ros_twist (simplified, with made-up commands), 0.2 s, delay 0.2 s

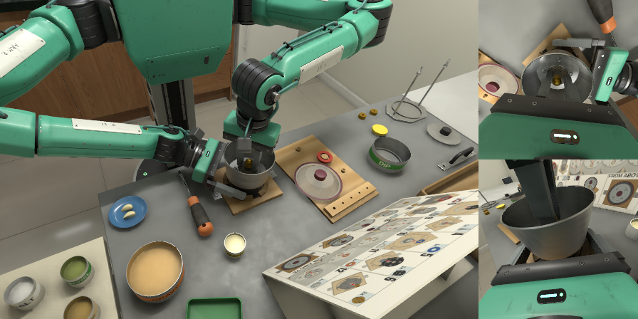R 559 0 38, 63 73 -26, 76 -65 -1, 110. L 559 2 87, 0 0 -100, -77 -64 0, 26. Base. Camera 906 -230 550, -58 35 -74, 46 89 6

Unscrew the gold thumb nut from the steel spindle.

right_twist: {linear: {x: 0.000, y: 0.000, z: 0.000}, angular: {x: 0.00, y: 0.00, z: 0.00}}
right_gripper: {position: 0.110}
left_twist: {linear: {x: -0.001, y: 0.002, z: 0.002}, angular: {x: 0.01, y: -0.02, z: 2.08}}
left_gripper: {position: 0.026}
cmd_vel: {linear: {x: 0.000, y: 0.000}, angular: {z: 0.00}}
